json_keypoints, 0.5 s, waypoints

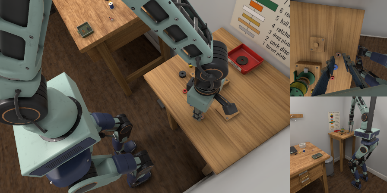R 432 -185 868, 0 0 -100, -93 -37 0, 32. Base. Camera 246 -355 1479, 8 48 -87, 85 -49 -19
{"arm": {"points": [433.0, -184.5, 987.8, 456.6, -175.2, 867.7, 408.3, -194.4, 867.9]}, "base": [0.0, 0.0, 0.000]}

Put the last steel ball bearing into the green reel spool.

{"arm": {"points": [434.9, -187.3, 963.2, 458.5, -177.9, 843.1, 410.2, -197.2, 843.3]}, "base": [-0.1, -0.1, 0.000]}
